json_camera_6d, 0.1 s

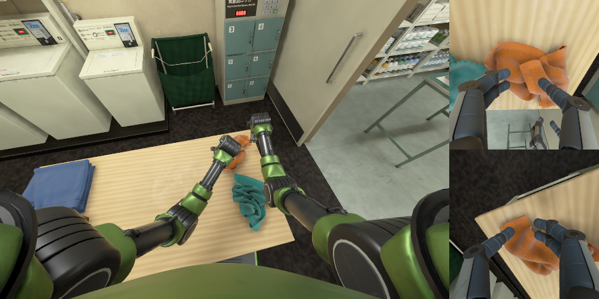R 170 -76 985, -1 54 84, -4 84 -54, 32, tips 0 -25 145, 12 24 147, -12 24 147. L 20 23 902, 7 43 90, -23 -87 43, 46, tips 0 32 146, 12 -30 147, -12 -31 147. Base. Head 0 57. Camera 1671, 0 -54 -84
{"right": {"position": [0.170, -0.076, 0.985], "rotation": [0.999, 0.040, -0.019, -0.044, 0.843, -0.536], "gripper": 0.032, "thumb": [0.000, -0.025, 0.145], "index": [0.012, 0.024, 0.147], "middle": [-0.012, 0.024, 0.147]}, "left": {"position": [0.020, 0.023, 0.902], "rotation": [-0.971, 0.237, -0.043, -0.232, -0.871, 0.433], "gripper": 0.046, "thumb": [0.000, 0.032, 0.146], "index": [0.012, -0.030, 0.147], "middle": [-0.012, -0.031, 0.147]}, "base": [0.000, 0.000, 0.000], "head": [-0.002, 0.999]}

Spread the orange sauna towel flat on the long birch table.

{"right": {"position": [0.170, -0.076, 0.985], "rotation": [0.999, 0.040, -0.019, -0.044, 0.843, -0.536], "gripper": 0.032, "thumb": [0.000, -0.025, 0.146], "index": [0.012, 0.024, 0.147], "middle": [-0.012, 0.024, 0.146]}, "left": {"position": [0.022, 0.024, 0.911], "rotation": [-0.995, 0.096, 0.016, -0.082, -0.915, 0.395], "gripper": 0.046, "thumb": [0.000, 0.032, 0.146], "index": [0.012, -0.030, 0.147], "middle": [-0.012, -0.030, 0.147]}, "base": [0.000, 0.000, 0.000], "head": [-0.001, 0.999]}
